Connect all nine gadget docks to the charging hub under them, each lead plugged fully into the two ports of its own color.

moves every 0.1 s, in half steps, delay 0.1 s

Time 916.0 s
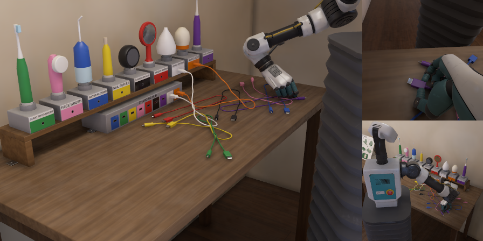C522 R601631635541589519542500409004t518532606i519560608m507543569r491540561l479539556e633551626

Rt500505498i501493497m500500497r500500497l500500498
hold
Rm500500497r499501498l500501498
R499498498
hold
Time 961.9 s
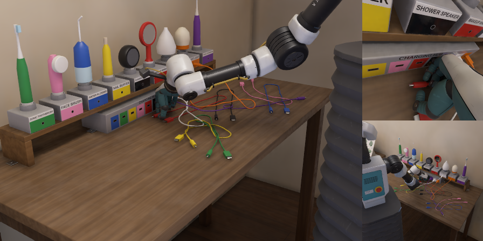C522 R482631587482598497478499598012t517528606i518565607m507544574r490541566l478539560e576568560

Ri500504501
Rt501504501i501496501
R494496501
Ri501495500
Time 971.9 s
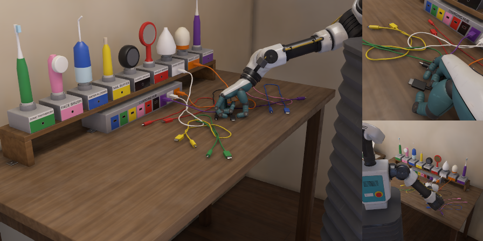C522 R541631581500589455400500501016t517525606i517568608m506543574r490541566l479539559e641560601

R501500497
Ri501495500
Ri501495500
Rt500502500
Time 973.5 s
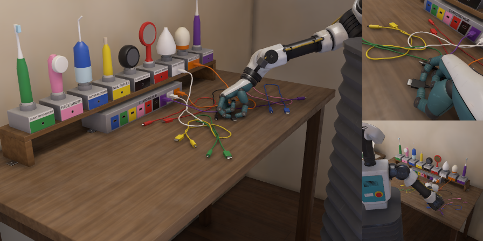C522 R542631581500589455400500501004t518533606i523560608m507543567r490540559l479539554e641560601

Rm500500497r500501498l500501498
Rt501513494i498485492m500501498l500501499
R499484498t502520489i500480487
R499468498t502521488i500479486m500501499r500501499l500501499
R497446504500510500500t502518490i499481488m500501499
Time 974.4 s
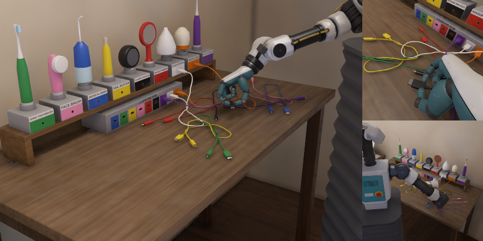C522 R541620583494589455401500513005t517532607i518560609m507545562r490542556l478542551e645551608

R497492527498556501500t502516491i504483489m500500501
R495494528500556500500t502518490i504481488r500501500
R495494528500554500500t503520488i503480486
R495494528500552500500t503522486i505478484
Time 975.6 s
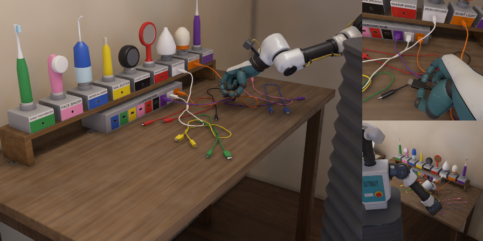C522 R539617596464589472440500580005t517532607i518560609m507545562r490544555l478542550e651562596

hold
B502501500
Rm500500501r500499501 B508505500
B517512499
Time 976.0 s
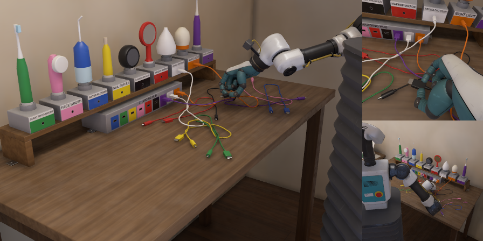C522 R539617596464589472440500580005t517532607i518560609m507545562r490544555l478542550e651562596

R494498494 B528519499
B537525499
B543529498
B546531498
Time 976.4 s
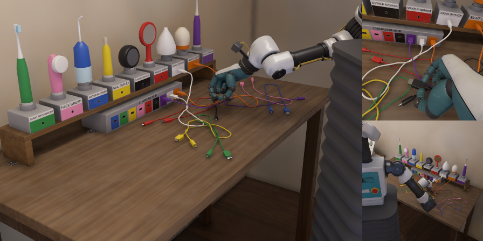C522 R527617586464589472440500580005t517532607i518560609m507545563r490543556l478542550e641563587

B547532498
B545531498
B541528498
B534523499
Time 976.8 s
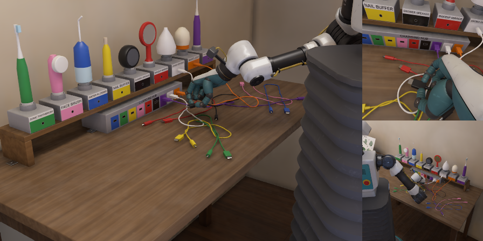C522 R508617571464589473441500580005t518532607i518560609m507545563r490543556l478542551e623562572

B526517500
B516511500
hold
hold
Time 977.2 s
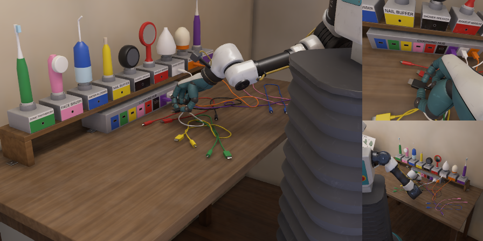C522 R499617564464589473441501581005t518532607i518560609m507545563r490543556l478542551e612562563

hold
hold
hold
hold
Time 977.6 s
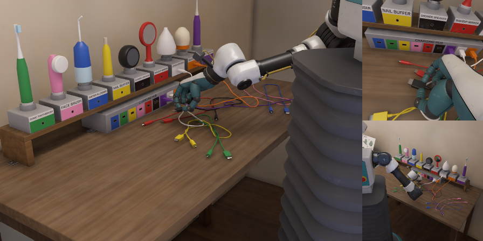C522 R500617565464589473441500580005t518532607i518560609m507545563r490543556l478542551e612562563

hold
hold
hold
hold
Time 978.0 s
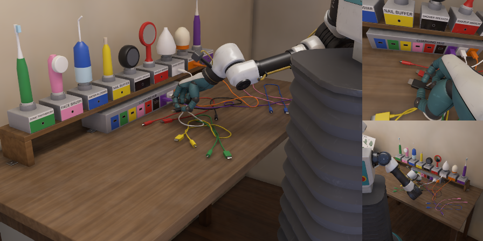C522 R500617564464589473441500580005t518532607i518560609m507545563r490543556l478542551e612562563

hold
R498496504500512500500
R497496511500526500500
R498498520500542500500
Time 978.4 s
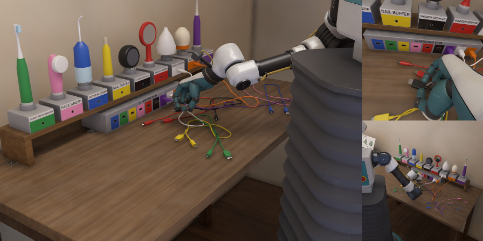C522 R500617565462589475445501584005t518532607i518560609m507545563r490543556l478542551e612563562

R496498525500550500500
R497498527500556500500
R496498530502556499500t500512494i503487492
R495498528502556499500
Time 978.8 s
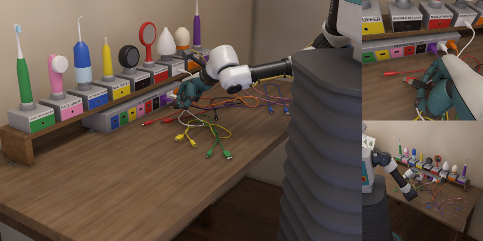C522 R499617571455589489477501597005t518532607i518560609m507545563r490543556l478542551e608569555

R494498529499556498500t500514493i503485491
R495498528500558500500t501516491i502483489
R495496528502556499500t502514493i501485491
R495498528502556499500t502511494i501487492r500501499
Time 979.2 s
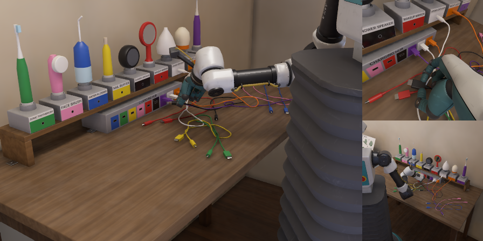C522 R498617578455589507517501599005t516533607i520559609m507545563r490543556l478542551e598575546

R492496530500556500500i501488493
R492500530500556500500t502510495
R489504529500552500500
R480520533499542498500
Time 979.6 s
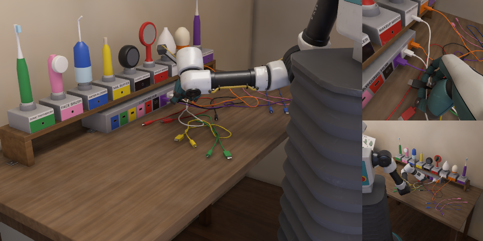C522 R497617586461589523553501585005t517533607i518560609m507545563r490544555l478542550e584577541

R471532533499528498500
R466532529500514500500
R471522521t501513493i503486491
R484508512t501515492i503484490
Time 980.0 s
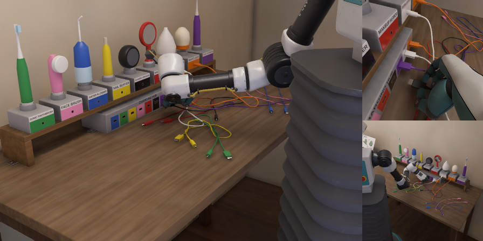C522 R491623592466589529567501574005t517532607i518560609m507545563r490544555l478542550e569574539

R495498503t501514492
Rt501510495i502488493
hold
hold
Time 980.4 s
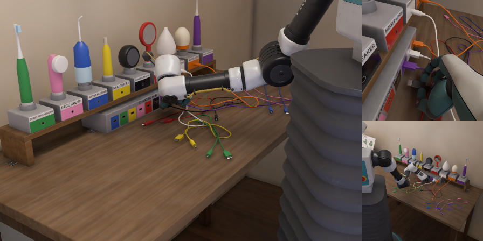C522 R490624593465589529567501574005t516533607i520559609m507545563r490544555l478542550e566574538

hold
hold
R502498499
hold
R502496499
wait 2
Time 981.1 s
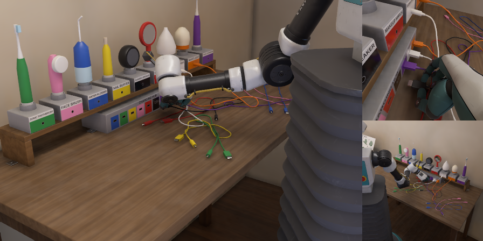C522 R490624594465589529567501574005t516532607i519559609m507545563r490544555l478542550e566574538

hold
Rt503511495
hold
R493494504501504497500
R483492507500506493500
R478490510499506491500
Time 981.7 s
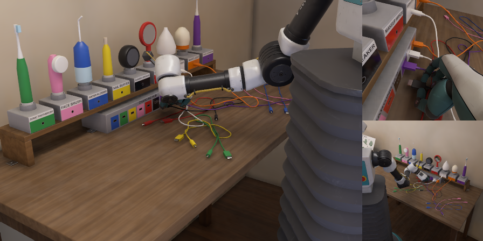C522 R490624594466589530568501574005t517532607i519559609m507545563r490544555l478542550e565573538

R482492508500504493500
R488494507
R493496504
R495496503500500500500
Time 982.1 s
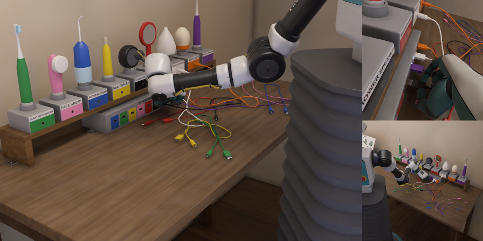C522 R486623596472591531570497572005t518532607i519559609m507545563r490544555l478542550e557570537

R495494503
Rt502513493i502487492
Rt502515492i502484490
Rt503517491i502483489
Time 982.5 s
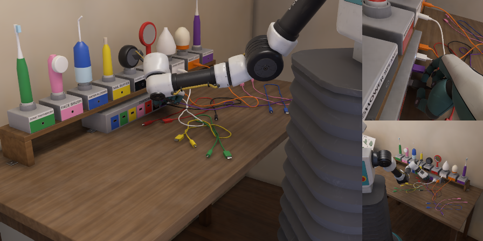C522 R485623597472591531570498571005t518532607i520559609m507545563r490544555l478542550e556569537

Rt503519489i500481487
Rt504521488i503479485
Rt504522486i505478484
hold
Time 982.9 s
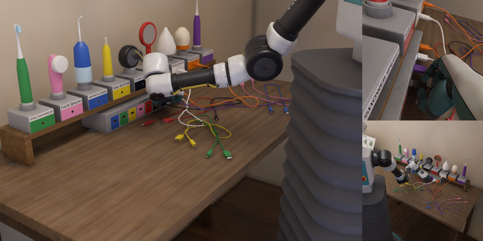C522 R485623597471591531570498572005t517532607i518560609m507545563r490544555l478542550e556569537

hold
hold
hold
hold
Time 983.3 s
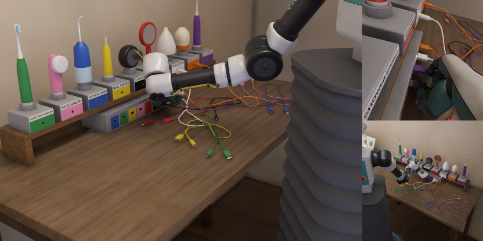C522 R485623597471591531570498572005t517532607i518559609m507545563r490544555l478542550e556569537

R497496502t505525483i506476481
R494496506t505529480i506473478
R492496507t506529479i507472477
R492498507
R492498507
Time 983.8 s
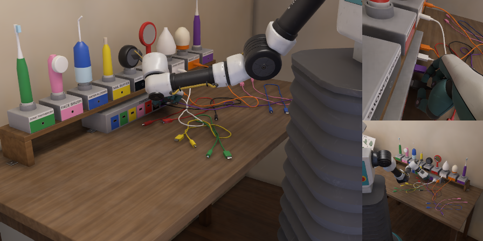C522 R484623597472591531570497571005t516533607i518560609m507545563r490544555l478542550e555569537

hold
hold
hold
hold
R498498504t505526483i506475481
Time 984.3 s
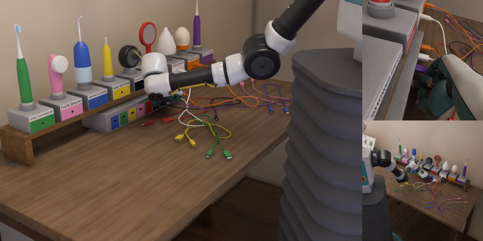C522 R484623597472591531570497571005t516533607i518560609m507545563r490544555l478542550e554568537

R499498503t502512494i502488493
R501498502500500500500t500499500i500501500
R502498499t500497500i500503500
R503496498t500495501i499505500
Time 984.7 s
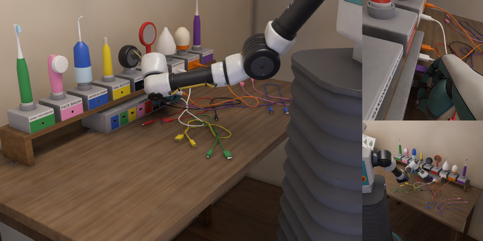C522 R484623597472591531570497571006t516532607i518560609m507545563r490544555l478542550e554568537

R505496497t500494500i499507499m500499504r500498504l500499503
R509498495500496500500t501497500m500498507r500499503
R514500492498490501500t501500499i499505499m500498507r500498507l501498506
R520500491498480504500t501502499i500501499m500499507r500499503l501499503
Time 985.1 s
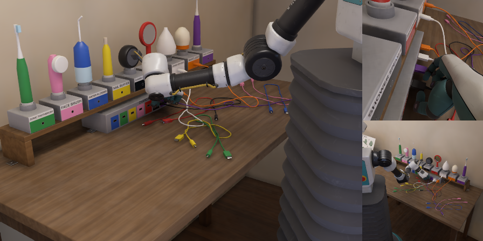C522 R484623597471591531569497573013t516527607i517567608m507544568r490542558l478541553e555569537

R526498489498474504500i500498499m500500505l501498504
R520498491497480502500r500500502l501499503
Ri500498500r500500503
Rr500500502l500500502
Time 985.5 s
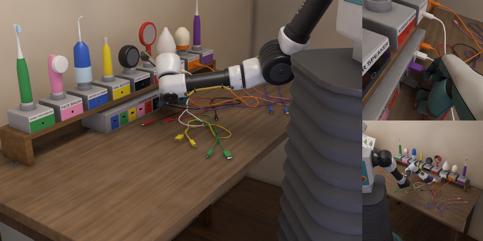C522 R488624595466591524558500581011t517529606i517566607m507543573r490541562l479539558e566573540

Rr500500502
Rl500500501
R499498498
R498500497r500499501
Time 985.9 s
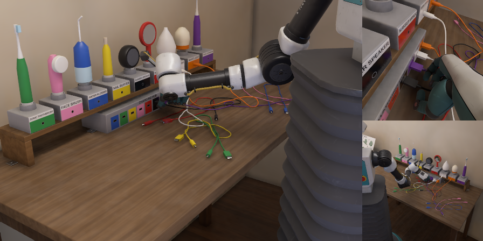C522 R488624595466591524558500581010t517529606i517565608m507543574r490541565l479539559e567573540

R495502496t501505500i501495500m500500501r500499501
R495502496
Rt500504500
R498496497t500502500i500495500
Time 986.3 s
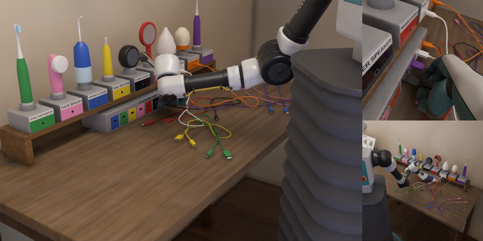C522 R487625595466591524558500581004t518533606i518561608m507543574r490540566l479539560e565573539

Ri500495500
Rt500497500i500495500
Rt500496500i501495500
R498496501i501495500
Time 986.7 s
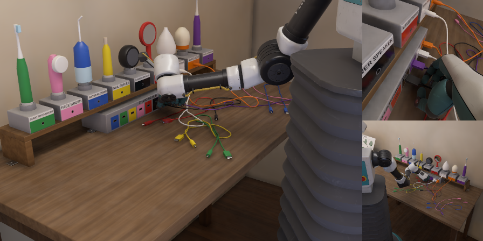C522 R487624595466591524558500581002t518533606i519556608m507543574r490540566l479539560e565573539

R497496502t500500499i500499500
R494496501t500504499i500499498m500500499l500500499
R494496501t501507498i501496497m500500497r500500497l500500498
Rt501509496i502493495l501500497
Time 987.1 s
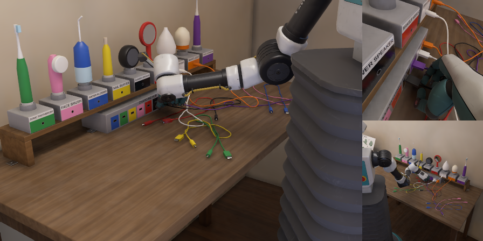C522 R486625595466591524558500581000t518534605i519554607m507543573r490540565l479539559e564572539

Rt501507497m500500497
Rt501507497i501492497m500500497r500500497l501501497
Rm500500497
Rt501508497i501491496m500500497r500500497l500500498
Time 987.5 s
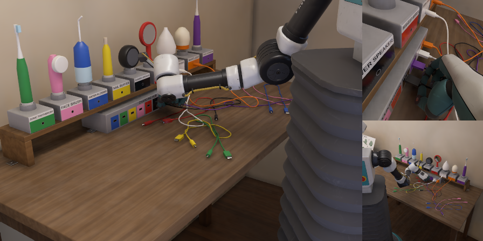C522 R487625595466591524558500581000t518536605i520552606m507543570r491540562l479539556e564572539

R497496502t501511495i502489494m500500497r500500497l500500498
R500496504t501512494m500500497l500500498
R499496505m500500497r499501497l500501498
R494496506i502489493m500500497l500501498
